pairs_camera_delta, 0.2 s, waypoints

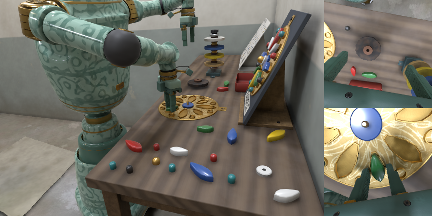R 35 -4 903, 8 91 40, 43 33 -84, 32. L 135 -333 1128, 9 91 40, 40 -41 82, 110. Base. Camera 388, -8 -91 -41

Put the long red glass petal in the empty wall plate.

R: position x=+0 y=-5 z=-3 rotation rx=+0.0 ry=+0.4 rz=+0.2 grip=+6 | L: position x=+0 y=+0 z=+0
